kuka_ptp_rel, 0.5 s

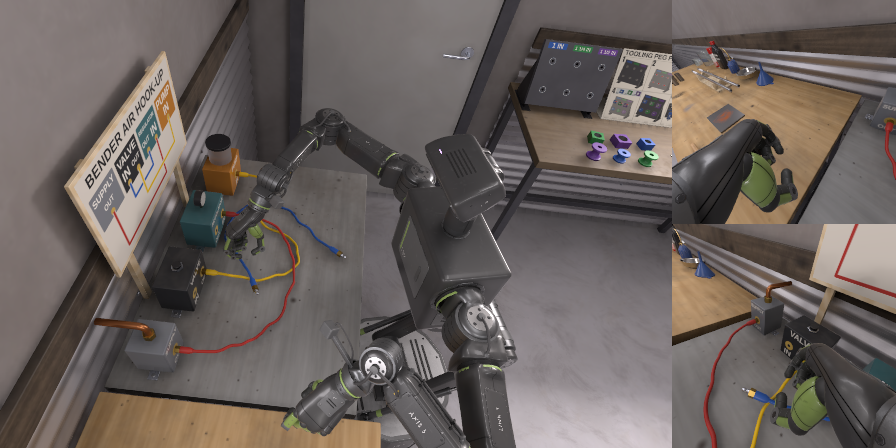R joints 98 52 -92 107 -94 48 -125, 512 -100 994, -11 45 -89, 97 24 0, 12, tips 17 28 107, 17 67 107, 6 44 74, -10 41 66, -21 39 59. L joints 95 80 -70 136 67 -91 105, 419 304 1052, 31 -31 -90, -71 -70 0, 12, tips 17 -27 107, 17 -66 108, 6 -44 74, -10 -40 66, -22 -39 60. Torso joints 361. Base. Camera 459 551 1911, -17 -62 -76, -98 15 9

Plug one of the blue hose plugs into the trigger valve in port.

R: PTP_REL {A1 -10.15, A2 3.48, A3 -0.87, A4 6.82, A5 -24.80, A6 -15.21, A7 10.82}
R: GRIP(12.5)
L: GRIP(12.6)
